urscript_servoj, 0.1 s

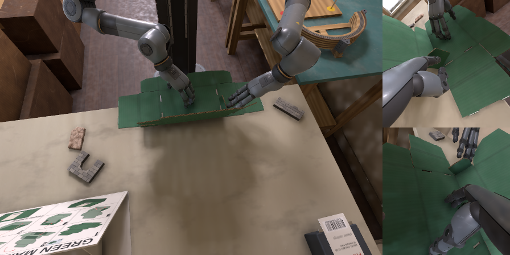R joints 13 42 -45 120 27 -61 16, 469 -78 821, -2 -3 -100, 74 67 -3, 93, tips 17 -8 123, 29 101 125, 6 102 125, -18 102 121. L joints 40 43 -36 88 79 -82 -54, 582 181 872, -1 17 -99, -2 99 17, 47, tips 35 -81 93, 33 -138 103, 6 -153 102, -22 -144 98. Torso joints 677. Base. Camera 986 -140 1520, -45 9 -89, 19 98 1
servoj([0.2190, 0.7263, -0.7932, 2.0956, 0.4797, -1.0699, 0.2844]) # right
rq_move(9) # right
set_thumb([0.017, -0.008, 0.123]) # right
set_index([0.029, 0.101, 0.125]) # right
set_middle([0.006, 0.102, 0.125]) # right
set_ring([-0.018, 0.102, 0.121]) # right
servoj([0.6912, 0.7446, -0.6214, 1.5297, 1.3762, -1.4272, -0.9382]) # left
rq_move(129) # left
set_thumb([0.035, -0.081, 0.093]) # left
set_index([0.033, -0.138, 0.103]) # left
set_middle([0.006, -0.153, 0.102]) # left
set_ring([-0.022, -0.144, 0.098]) # left
set_torso([0.677])
set_base([0.000, 0.000, 0.0000])

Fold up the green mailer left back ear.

servoj([0.2273, 0.7204, -0.8004, 2.0749, 0.4891, -1.0796, 0.2828]) # right
rq_move(7) # right
set_index([0.029, 0.102, 0.124]) # right
set_middle([0.006, 0.103, 0.124]) # right
servoj([0.6912, 0.7074, -0.6546, 1.5744, 1.3411, -1.4151, -0.8809]) # left
set_index([0.033, -0.140, 0.100]) # left
set_middle([0.006, -0.155, 0.098]) # left
set_ring([-0.022, -0.144, 0.097]) # left
set_base([0.000, 0.000, -0.0004])
